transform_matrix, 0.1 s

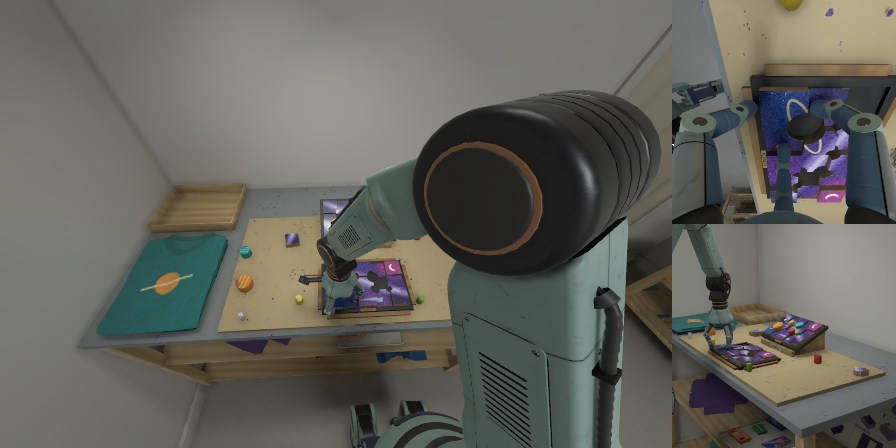R 337 180 47, 1 -1 -100, 87 -50 1, 68, tips 0 -43 147, 36 21 147, -36 21 147. Base. Camera 52 206 678, 68 -4 -74, -6 -100 0
matrix: 0.501 0.865 0.011 0.337 0.865 -0.501 -0.007 0.180 -0.001 0.013 -1.000 0.047; gripper: 0.068; thumb: 0.000 -0.043 0.147; index: 0.036 0.021 0.147; middle: -0.036 0.021 0.147
base: 0.000 0.000 0.000

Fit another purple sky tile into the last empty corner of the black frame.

matrix: 0.501 0.865 0.011 0.342 0.865 -0.501 -0.007 0.183 -0.001 0.013 -1.000 0.058; gripper: 0.071; index: 0.037 0.021 0.147; middle: -0.037 0.021 0.147
